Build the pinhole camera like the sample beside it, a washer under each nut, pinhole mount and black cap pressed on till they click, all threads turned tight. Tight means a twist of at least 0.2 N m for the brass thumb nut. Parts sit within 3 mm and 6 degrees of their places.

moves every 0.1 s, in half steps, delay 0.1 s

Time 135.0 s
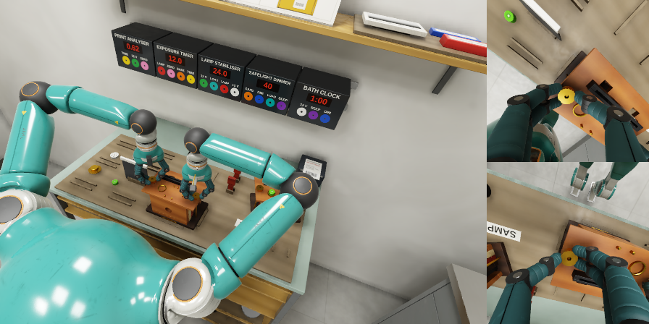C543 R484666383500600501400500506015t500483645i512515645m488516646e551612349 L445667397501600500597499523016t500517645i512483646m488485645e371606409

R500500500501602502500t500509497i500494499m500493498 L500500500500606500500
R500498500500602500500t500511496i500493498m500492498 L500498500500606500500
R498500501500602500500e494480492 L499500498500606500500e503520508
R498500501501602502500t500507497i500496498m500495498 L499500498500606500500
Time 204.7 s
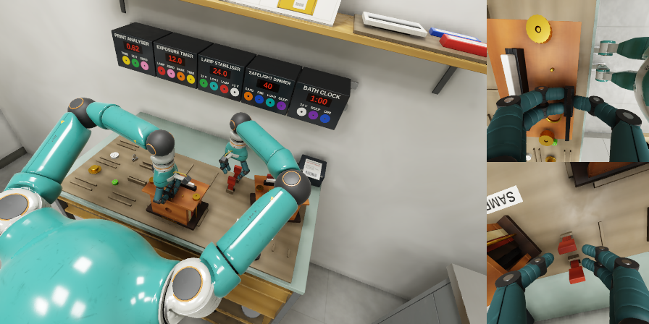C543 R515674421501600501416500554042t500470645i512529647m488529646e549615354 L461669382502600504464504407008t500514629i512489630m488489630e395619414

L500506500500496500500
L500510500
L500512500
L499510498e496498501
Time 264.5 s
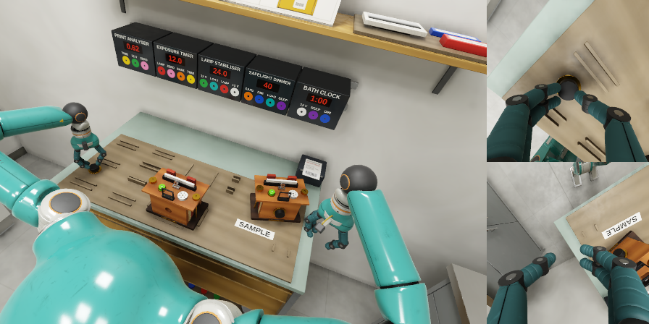C543 R576648340501600501432500573036t500473646i512526647m488526647e582613269 L373691431497600499590503544018t500518645i512482646m488483647e336618369

Lt500495500i500505500m500505500
Lt500496500i500505500m500505500
Lt500497500i500505500m500504500
Lt500492497i500506498m500507498
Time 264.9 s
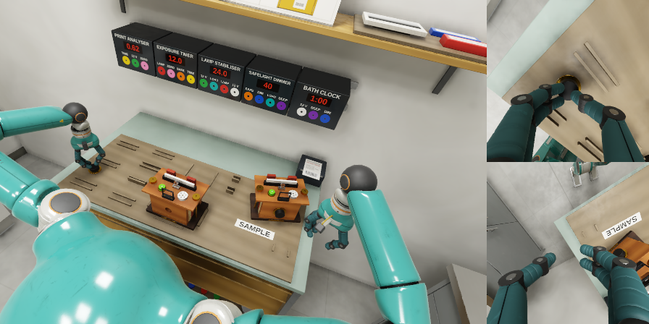C543 R576648340501600501432500573036t500473646i512526647m488526647e582613269 L373691431497600499590503544007t500512645i512488647m488488647e336618369

Lt500499500i500502500m500501500
L500504500
L500510500e497508500
L500516500
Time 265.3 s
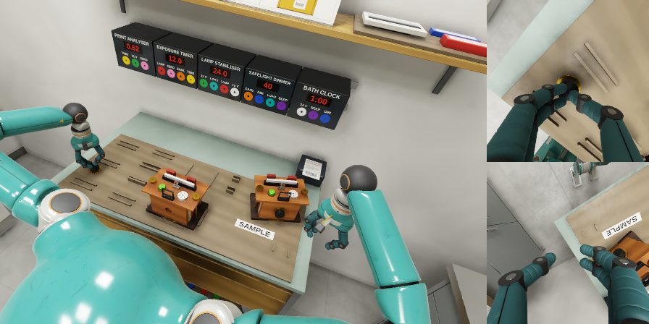C543 R576648340501600501432500573036t500473646i512526647m488526647e582613269 L373691431497600499590503544002t500510645i512490646m488491646e336618369

L500516500
L499524498t500502501
L498528501
L498530501
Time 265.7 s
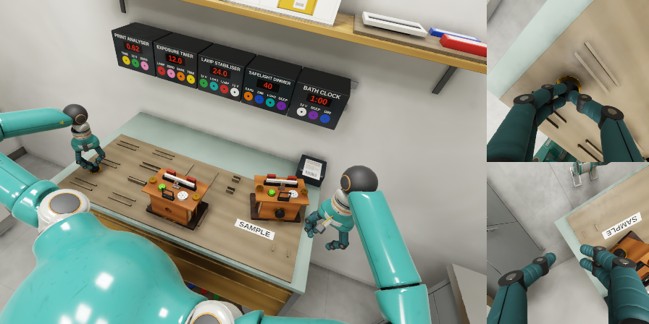C543 R576648340501600501432500573036t500473646i512526647m488526647e582614269 L373692431497600500590502544003t500510644i512490646m488490646e336619369

hold
Lt500496499i500504499m500504499
Lt500490496i500509497m500509497
Lt500485493i500513495m500513495
L497524500t500489494i500509496m500509496
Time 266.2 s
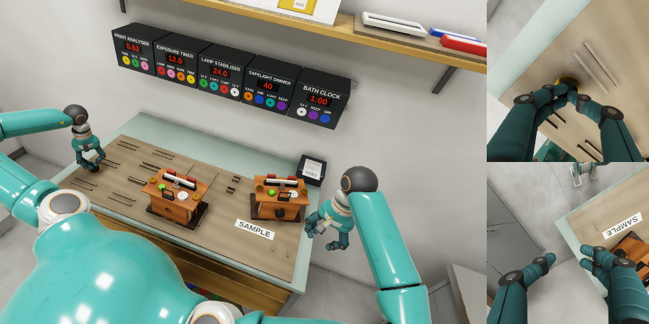C543 R576648340501600501432500573036t500473646i512526647m488526647e582614269 L373692431498600500590502543000t500506642i512493644m488493644e336619370

L500512500t500506501i500494501m500494501
L501502502t500522504i500480503m500480503
L501492502t500527505i500476504m500476504
L500490500t500527504i500475503m500475503
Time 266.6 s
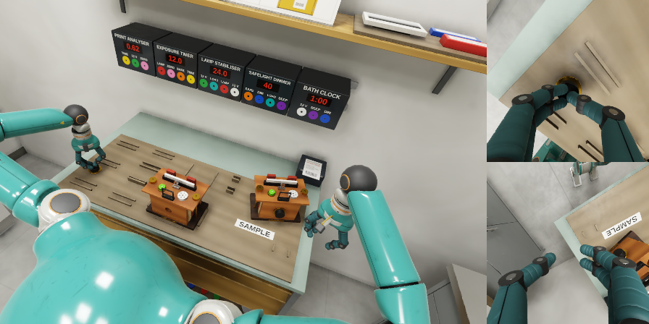C543 R576648340501600501432500573036t500473646i512526647m488526647e582614269 L373692431497600499590503543007t500512642i512487644m488487644e336619370

Lt500520502m500486502
Lt500506500i500495500m500495500
Lt500499500i500501500m500501500
hold
Lt500497500
hold
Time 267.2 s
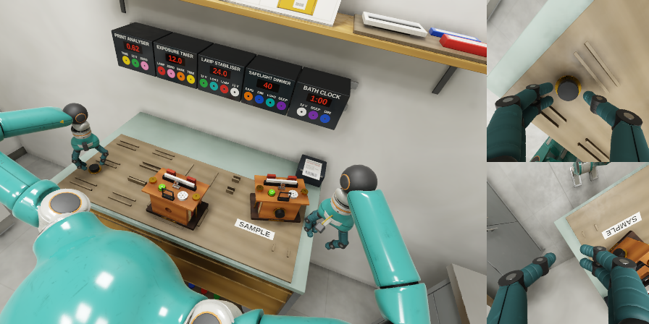C543 R576648340501600501432500573036t500473646i512526647m488526647e582614269 L373691431497600499590503544044t500531645i512471646m488471647e336619369

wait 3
L500504500
L500510500
L501516502
L501516502
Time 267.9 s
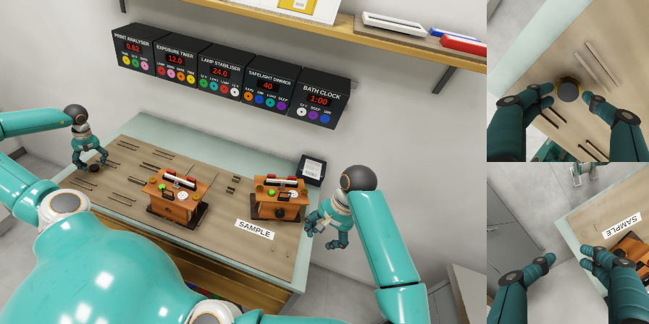C543 R576648340501600501432500573036t500473646i512526647m488526647e582614269 L373693431497600499590503544042t500530645i512471646m488471646e336619369

L500512500
hold
L502502499
hold
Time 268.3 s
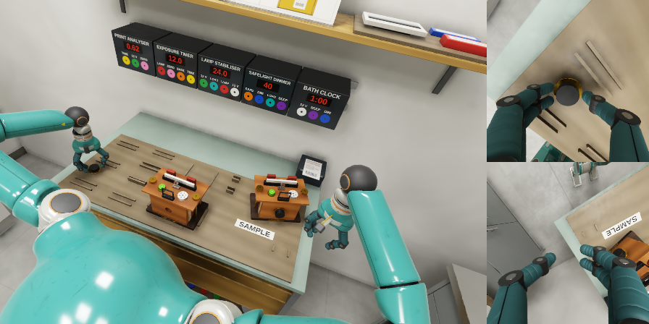C543 R576648340501600501432500573036t500473646i512526647m488526647e582614269 L373695431497600499590503543042t500530645i512471646m488471646e336619370

hold
Lt500492500i500508500m500508500
Lt500488500i500511500m500512500
Lt500494500i500504500m500504500
Lt500494498i500504499m500504499
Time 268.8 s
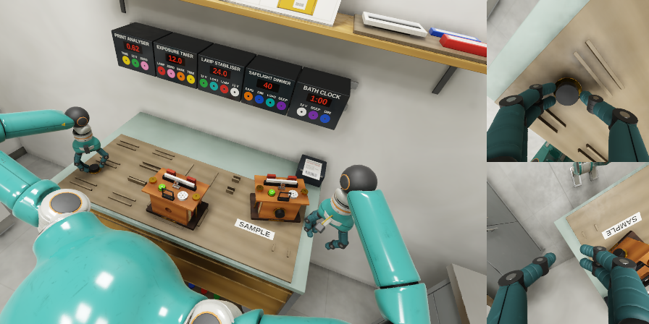C543 R576648340501600501432500573036t500473646i512526647m488526647e582614269 L373695431497600499590503543031t500525646i512476646m488476647e336619370

Lt500484494i500511496m500511496
Lt500475489i500519493m500519493
L500484500t500476489i500520493m500519493
L500456500t500477490
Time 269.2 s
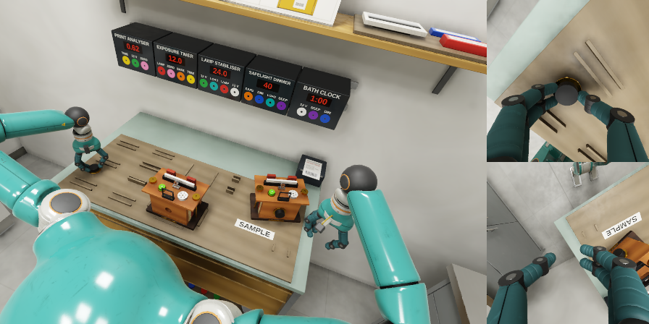C543 R576648340501600501432500573036t500473646i512526647m488526647e582614269 L373695431497600499590503544027t500522645i512477646m488478646e336619370

L515436496502508499500t500483494i500516495m500514496
L544430489502522499500t500482493i500517495m500515495
L572436483500534500500t500480492i500519494m500517494e508510527
L591448482497542500500t500477490i500521493m500519493
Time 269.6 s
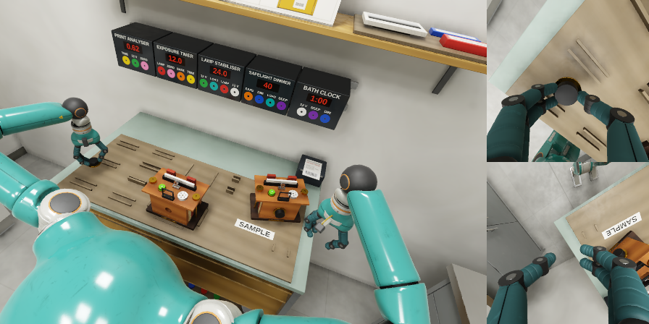C543 R576648340501600501432500573036t500473646i512526647m488526647e582614269 L378683430498600500593502537027t500522645i512477646m488478646e336619369

L600454480499546498500t500476489i500522492m500520493
L600456478499548498500
L600456478500548500500
L600456478500548500500
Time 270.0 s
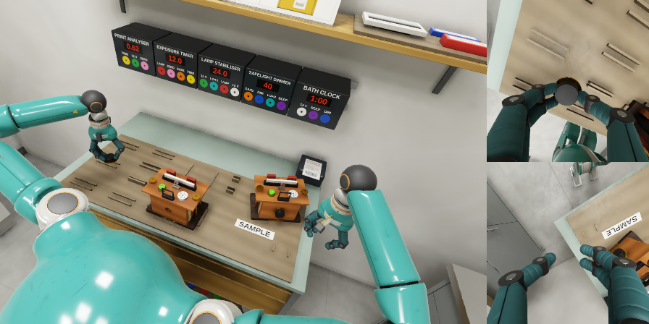C543 R576648340501600501432500573036t500473646i512526647m488526647e582614269 L398673426498600500600502505026t500521645i512477646m488479646e341620380

L600456480499546498500
L602456479499546498500
L600456478499546498500
L600456478499546498500e581490565
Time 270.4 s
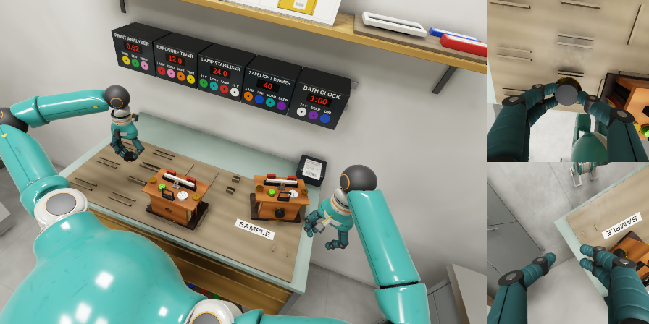C543 R576648340501600501432500573036t500473646i512526647m488526647e582614269 L420663421499600501595502470026t500521645i512477646m488479646e353620396

L599456479499546498500e589486559
L599456479500546497500e593484551
L587462483500542497500e584486539
L569470486500532500500
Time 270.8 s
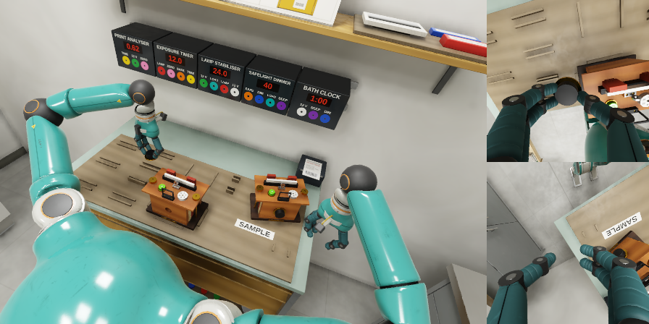C543 R576648340501600501432500573036t500473646i512526647m488526647e582614269 L441654417500600500579500439026t500521645i512477646m488479646e371618408

L544480489500520500500
L519492496
hold
hold
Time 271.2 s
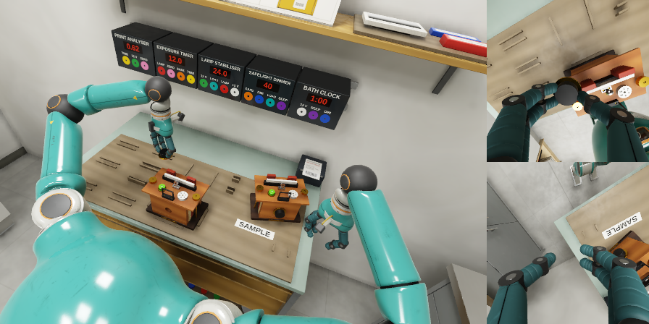C543 R576648340501600501432500573036t500473646i512526647m488526647e582614269 L452649414500600500568500427026t500521645i512477646m488479646e382616413

hold
L500500500500502500500
B497502502
B488506506
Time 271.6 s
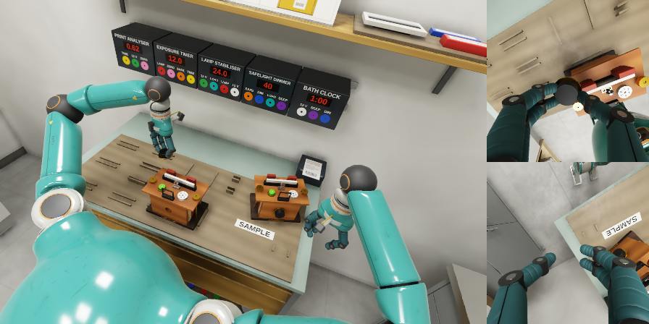C543 R576648340501600501432500573036t500473646i512526647m488526647e582614269 L452649414500600500568500427026t500521645i512477646m488479646e382616413

B475510511
B463515517
B453519522
B446522525
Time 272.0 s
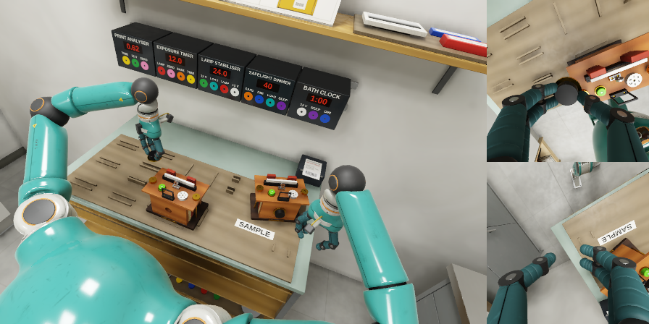C543 R567648339501600500430500571036t500473646i512526647m488526647e575614267 L440650409500600500570500428026t500521645i512477646m488479646e370616405

B442523526
B441523527
B443523527
B447521525
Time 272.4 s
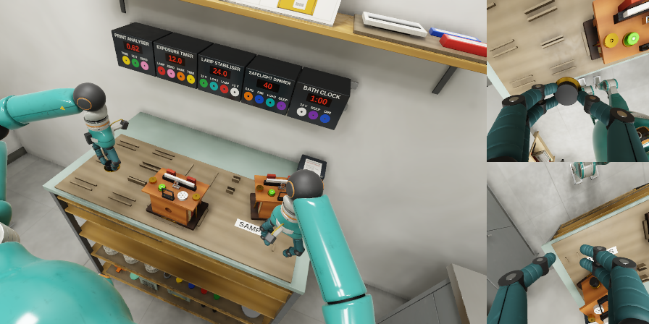C543 R542648331501600501424500565036t500473646i512526647m488526647e556614261 L410649392500600500575500434026t500521645i512477646m488479646e341616382

B453518522
B463515517
B474511512
B486506507
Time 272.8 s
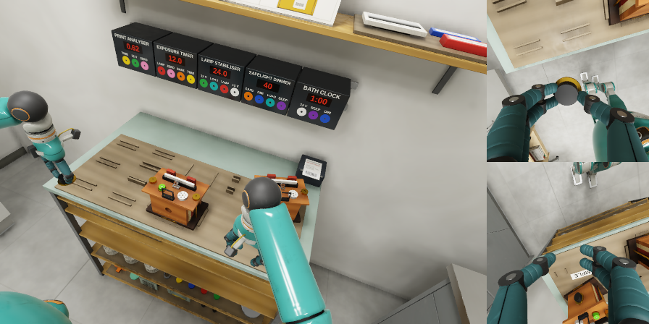C543 R521647323501600501420500560036t500473646i512526647m488526647e540614255 L386649375500600501579500439026t500521645i512477646m488479646e318616361

hold
hold
hold
hold
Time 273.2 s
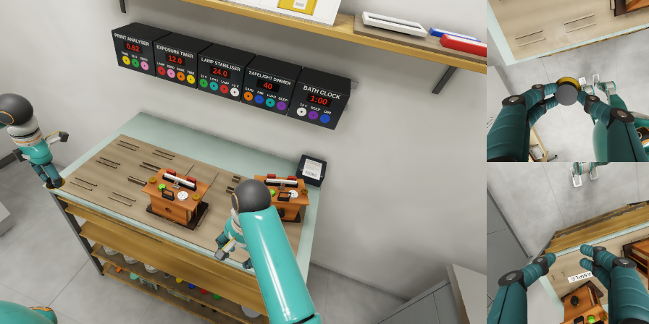C543 R518648323501600501419500559036t500473646i512526647m488526647e537614254 L382650372500600500580500440026t500521645i512477646m488479646e314616357

hold
hold
hold
R486504521t500505500i500495500m500496500 L526512495512496493500
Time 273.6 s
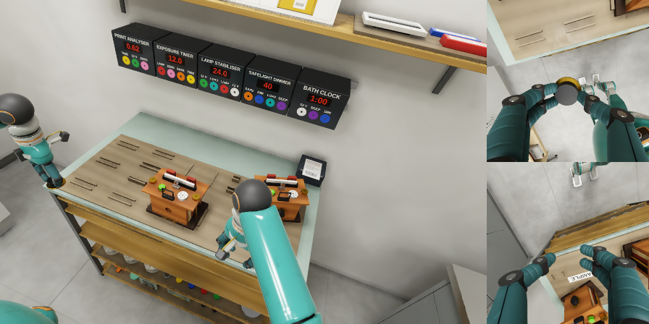C543 R518648323501600501419500559036t500473646i512526647m488526647e537614254 L382649372500600500580500440026t500521645i512477646m488479646e314616357

R468506544t500506500i500494500m500495500 L553524488525492486500
R452510563t500506500m500495500 L574534482534490482500
R446512575500498500500t500506500i500494500m500495500 L588542481540486477500
R443512580t500506500i500494500m500495500 L594546480544486475500
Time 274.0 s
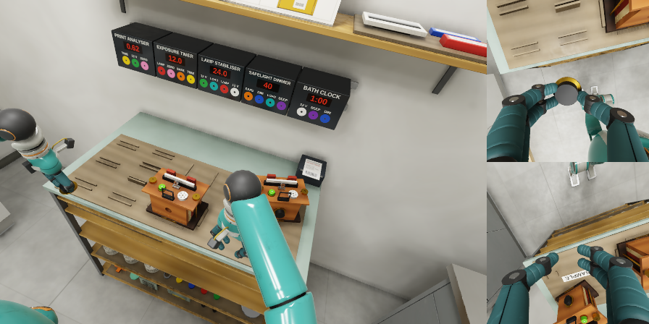C543 R512649331501600501419500559027t500478646i512521647m488522647e536612262 L392654371507598516583503444026t500521645i512477646m488479646e316617359

R441512581t500506500i500494500m500495500e468484584 L594546480545486477500
R440512580t500506500i500494500m500495500 L594546480545486477500
R440512580t500506500i500494500m500495500 L594544480544486475500e615512534
R441512581500498500500t500506500i500494500m500495500 L594546480545486474500e636520528
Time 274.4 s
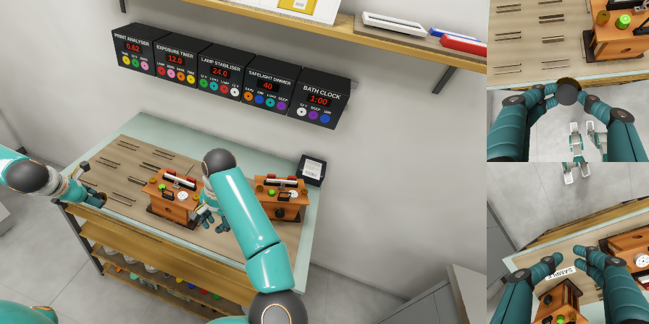C543 R499651348501600500419501558014t500485646i512515647m488516647e529609281 L413664367520585549589505455026t500521645i512477646m488479646e332618366

R441512581t500506500i500494500m500495500 L594546482545488474500e651526515
R443514580t500506500i500494500m500495500 L588546484546490475500e654508495
R445516576i500494500m500495500 L579542486549492476500t500477490i500523491e655494474
R454526559503498500500m500495500 L567540490550496477500e648490457
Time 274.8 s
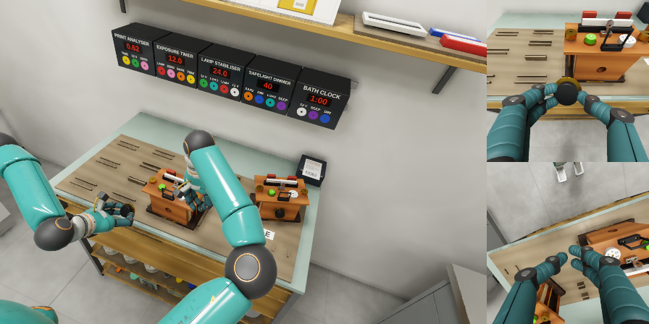C543 R487654366501600500418501558001t500492646i512508647m488511647e518609299 L433673364528560575593502464026t500521645i512477646m488479646e363622369

R470540540m500494500 L559540496550498480500e637502450
R487550520t500504498i500496498m500497499 L555540497550500483500e630516440
R495540506t500505498i500496498m500497499 L553536498548500481500e628514424
R500542497t500506497i500495497m500498498 L545538507539500486500e603520428
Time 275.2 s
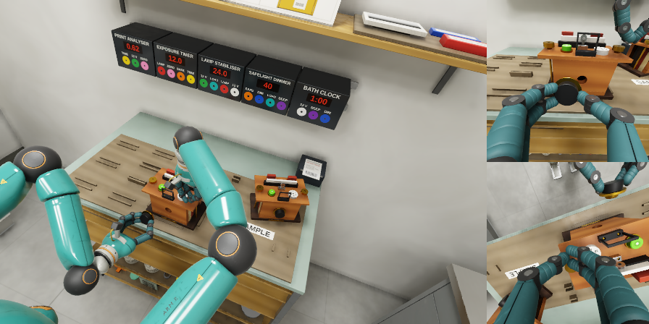C543 R480661375501600501418500557000t500494646i512505647m488506647e511611307 L447681363533524592594501466026t500521645i512478646m488479646e394622358

R502516499t500502499i500498499m500500499 L540520520529502488500e567512445
R502518499 L527514530514500495500e534504469
R498514501t500502499i500498499m500499500 L518504534504500499500e516486478
R498518501t500504498i500496498m500498499 L508502524
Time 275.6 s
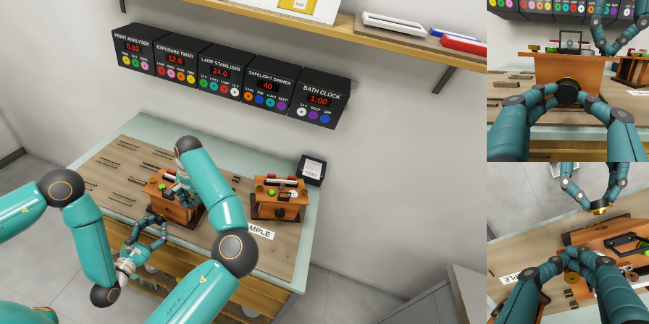C543 R480667375501600501418500557000t500496645i512504646m488506646e513615307 L455686366534500594594501466026t500521645i512478646m488479646e410625346

R500522500t500507497i500494498m500495498
R498524501t500508497i500493498m500495498
hold
Ri500494498
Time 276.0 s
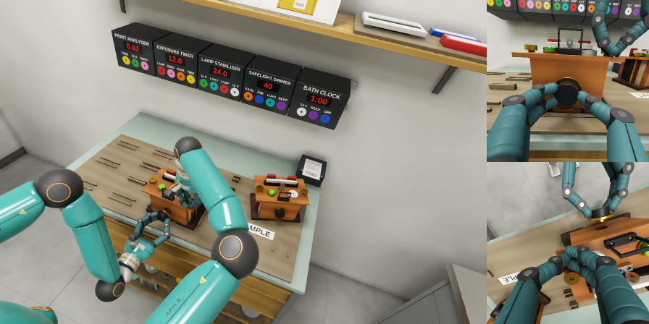C543 R480668375501600502418500557000t500496644i512503646m488505646e513615307 L456686369534500594594501466026t500521645i512478646m488479646e410624345

L501500502
hold
hold
L502500503
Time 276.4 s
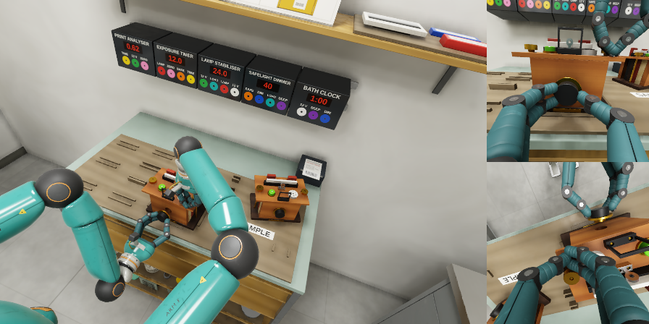C543 R480668375501600502418500557000t500496644i512503646m488504646e513615307 L456686369534500594594501466026t500521645i512478646m488479646e410624345

L504500505
hold
hold
hold
L502498503502498499500e505498494
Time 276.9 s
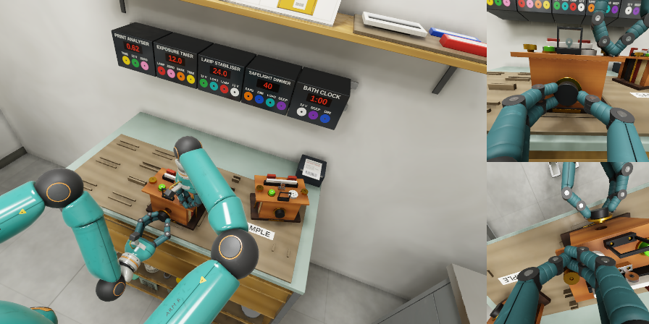C543 R480668375501600502418500557000t500496644i512503646m488504646e513615307 L457686369534500594594501466026t500521645i512478646m488479646e410624345

L505498506502494499500e510496487
L506500508500494500500e512492483
L505500506500494500500e512494483
L505500506500494500500e512496483
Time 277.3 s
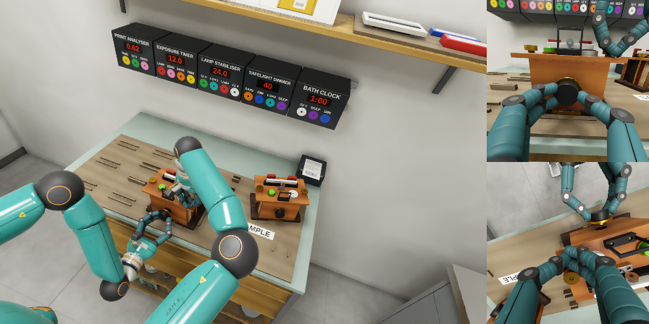C543 R480668375501600502418500557000t500496644i512503646m488504646e513615307 L457686370531499595595501469026t500521645i512478646m488479646e412623343

L505502506e509492486
L506500508498498501500e508492487
L503500508e508494487
L503500508e504494492
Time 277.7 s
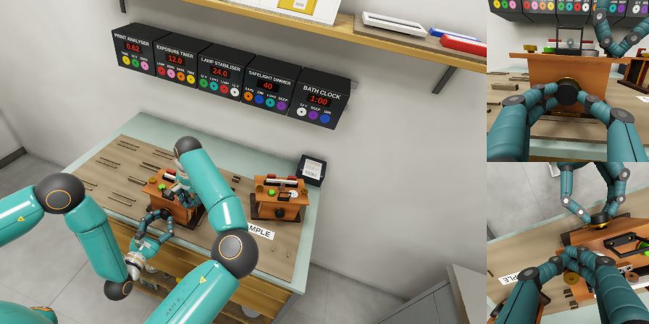C543 R480668375501600502418500557000t500496644i512503646m488504646e513615307 L458686371528500596596501472026t500522645i512478646m488479646e414621340

L503500508500500500500e502498496
L503500510
L503502510
L503500510
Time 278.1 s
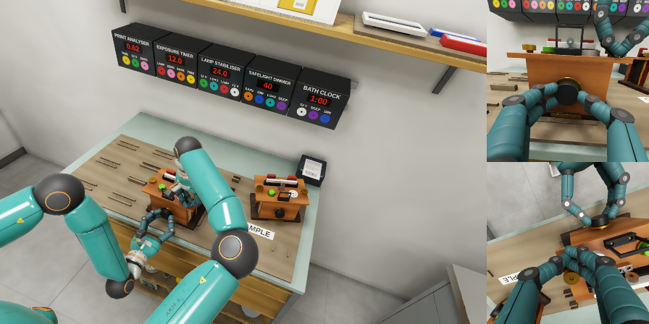C543 R480668375501600502418500557000t500496644i512503646m488504646e513615307 L458686373528500596596501472026t500521645i512478646m488479646e415621338

L503500508
hold
hold
L504500509
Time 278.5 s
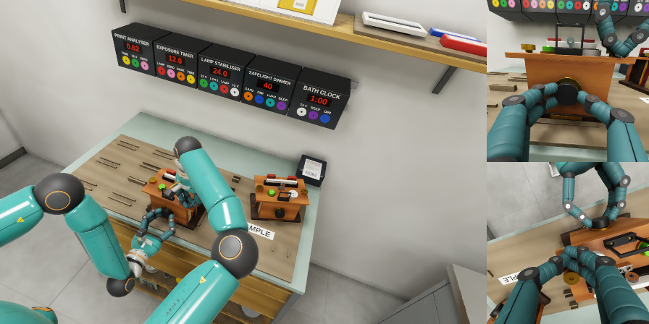C543 R480668375501600502418500557000t500496644i512503646m488504646e513615307 L459686373528500596596501472026t500521645i512478646m488479646e414621339

L506500515
L506498518
L507498520
L507498520
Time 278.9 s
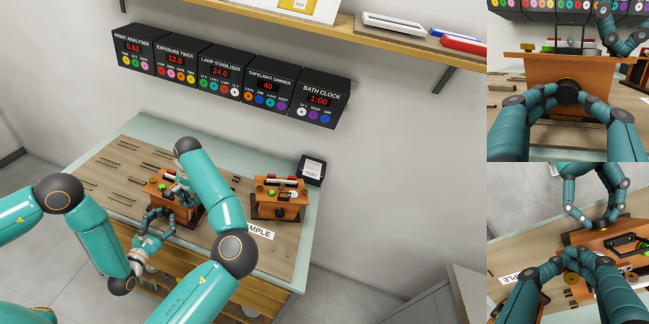C543 R480668375501600502418500557000t500497644i512503646m488505646e513615307 L459686374528500596596501472026t500521645i512478646m488479646e414621339

L507498520t500475489i500520493
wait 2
Lt500488495i500511497m500510497
Lt500501500i500501500m500501500
Lt500502500i500499500m500499500
Lt500503500i500498500m500498500
Lt500504500i500497500m500497500
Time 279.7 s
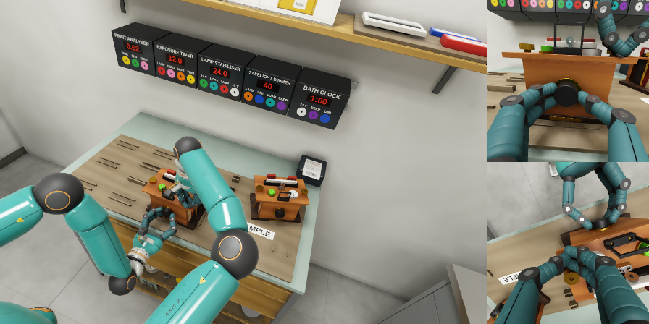C543 R480668375501600502418500557000t500497644i512503646m488505646e513615307 L459686375528500596596501472029t500522644i512476646m488477646e414621339

Lt500503501
Lt500503501m500497501
Li500497502m500497502
L500500503t500502501
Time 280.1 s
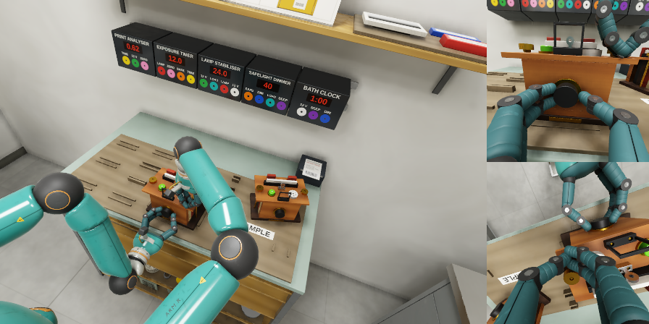C543 R480668375501600502418500557000t500497644i512503646m488505646e513615307 L460686375528500596596501472032t500525644i512475644m488476644e414621339

L490500483t500502501i500496502m500497503e509496486
L486504475i500498501m500498502e513494480
L491504482i500501500m500499500
Lt500501500
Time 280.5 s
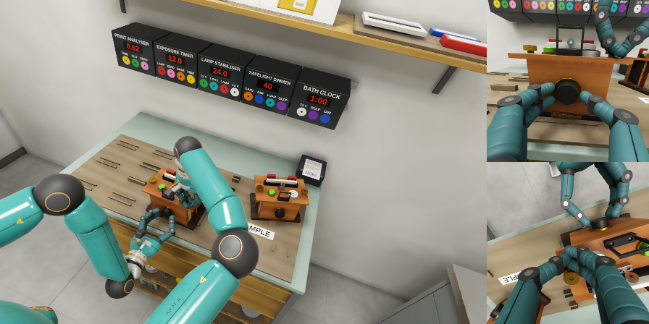C543 R480668375501600502418500557000t500497644i512503646m488505646e513615307 L458686372528500596596501472037t500527645i512472646m488473647e415620337

Li500501500
hold
Lt500501500
hold
L500504503
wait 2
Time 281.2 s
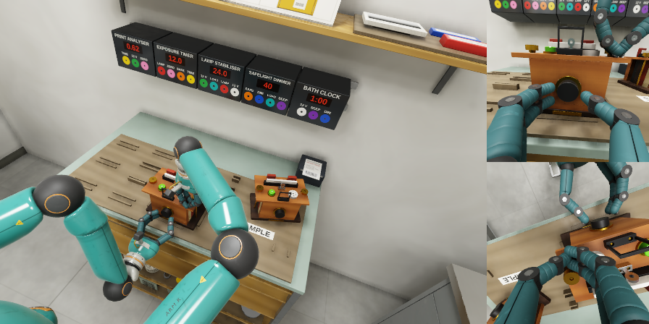C543 R480668375501600502418500557000t500497644i512503646m488505646e513614307 L457686371528500596596501472038t500528645i512473646m488472646e416620337

hold
Lt500496500i500505500m500505500
hold
hold
Lt500496500i500505500m500505500
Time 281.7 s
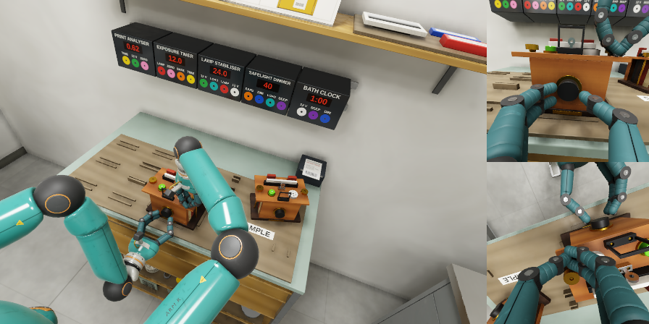C543 R480668375501600502418500557000t500497644i512503646m488505646e513614307 L457687371528500596596501472031t500525645i512477646m488476646e416620337

Li500504500m500505500
Lt500496500i500504500m500505500
Lt500496501i500505500m500505500
Lm500505500
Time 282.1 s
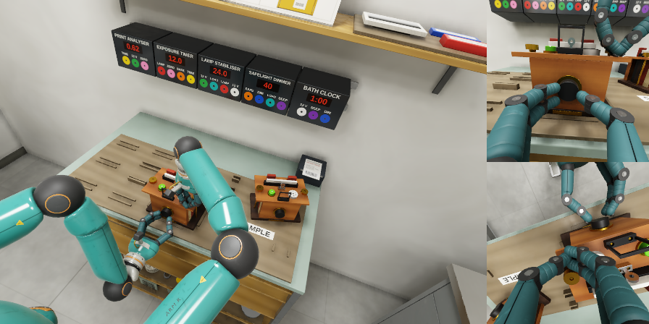C543 R480668375501600502418500557000t500497644i512503646m488505646e513614307 L457687371528500596596501472023t500521645i512481646m488481646e416620337

Lt500496500i500505500m500505500
Lt500495500i500505500m500505500
Lt500495500i500505500m500505500
Lt500495500i500504500
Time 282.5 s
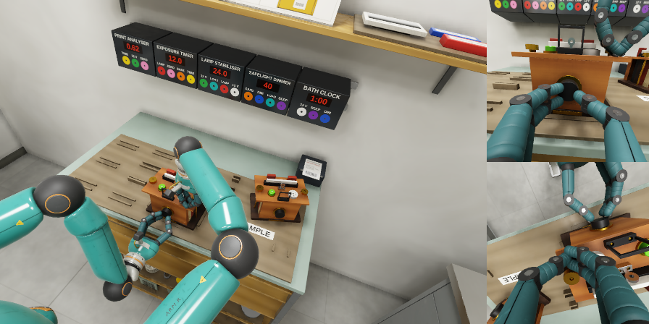C543 R480668375501600502418500557000t500497644i512503646m488505646e513614307 L457687371528500596596501472013t500516645i512486646m488487647e416620337

Lt500497498i500502499m500502499
Lt500486493i500510495m500510495
Lt500475486i500517491m500518491
Lt500469481i500522488m500522488
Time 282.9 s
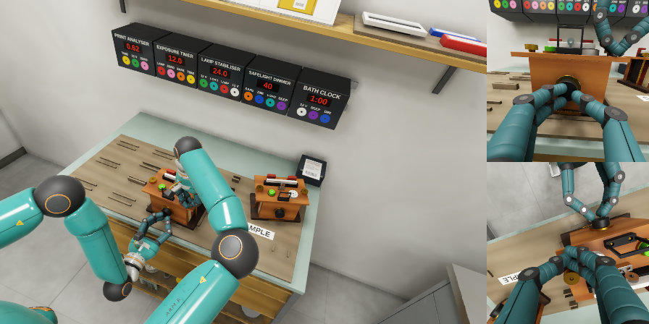C543 R480668375501600502418500557000t500497644i512503646m488505646e513614307 L458687371529500596596501471002t500513644i512493644m488494644e416620337

Lt500470480i500518490m500518490
Lt500476484i500511494m500512493
Lt500483489i500506497m500507496
Lt500511505i500487507m500488507
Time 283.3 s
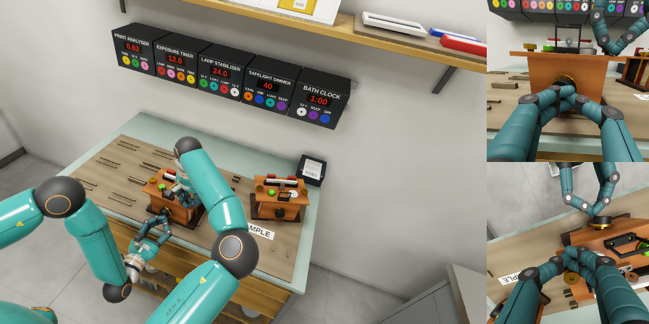C543 R480668375501600502418499557000t500497644i512503646m488505646e513615307 L458687370529500596596501471000t500505641i512502640m488502640e416620336

Lt500508504i500489506m500489506
Lt500507503
Lt500492496i500503498m500503498
Lt500479489i500514493m500514493
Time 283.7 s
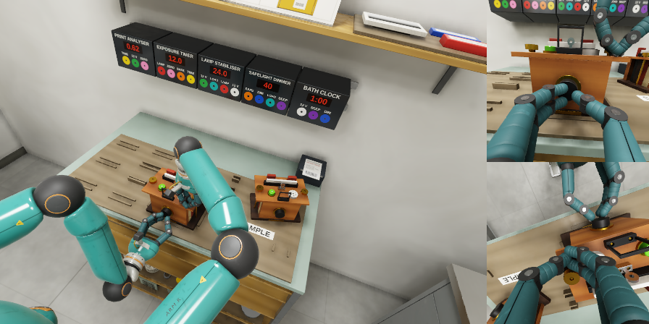C543 R480668375501600502418500557000t500497644i512503646m488505646e513614307 L457687371529500596596501471006t500515645i512492646m488492646e416620337

Lt500472483i500520489m500520489
Lt500472483i500517491m500517491
Lt500478487i500510495m500510494
Lt500482490i500507497m500507496
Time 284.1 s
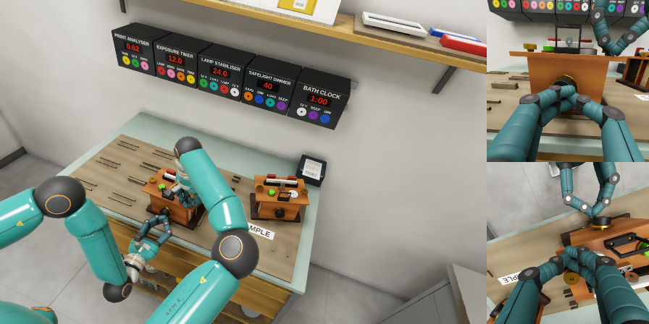C543 R480668375501600502418499557000t500497644i512503646m488505646e513615307 L458687370529500596596501471000t500507641i512502640m488502641e416620336

L498500514t500484491i500505498m500506497
L500500520t500486492i500504498m500504498
L501500524t500488493i500503498m500503498
L500500527t500489493i500502498m500502498
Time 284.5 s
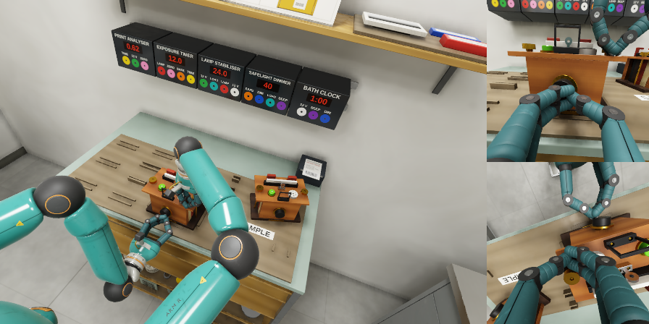C543 R480668375501600502418499557000t500497644i512503646m488505646e513615307 L459687371530500595595501470000t500507641i512502641m488502641e416620337

L497500530t500488493i500501499m500502499
L497500530t500484491i500504498m500505498
L496500531t500479487i500509495m500509495
Lt500474482i500514491m500514491
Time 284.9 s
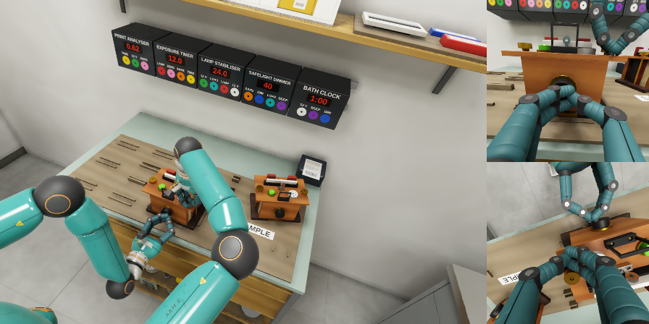C543 R480668375501600502418499557000t500497644i512503646m488505646e513615307 L460687372530500595595501470000t500508640i512502640m488502641e416620337

Lm500514491
Li500513493
Lt500475484
Lt500475485
L491500532i500512493
L493500535m500513493
